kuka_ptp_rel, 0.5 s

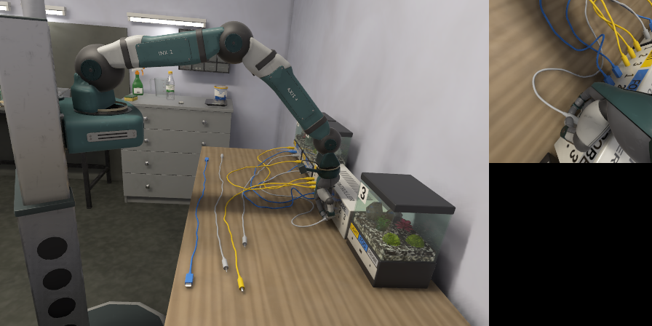R joints 32 69 67 32 -96, 583 -367 23, -12 -63 -77, 46 65 -61, 0, tips 18 37 106, 19 56 107, 6 45 62. Torso joints 718. Base. Camera -91 -897 491, 53 77 -35, 84 -54 8

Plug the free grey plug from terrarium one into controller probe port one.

PTP_REL {A1 0.02, A2 -0.34, A3 0.61, A4 -0.28, A5 -0.02}
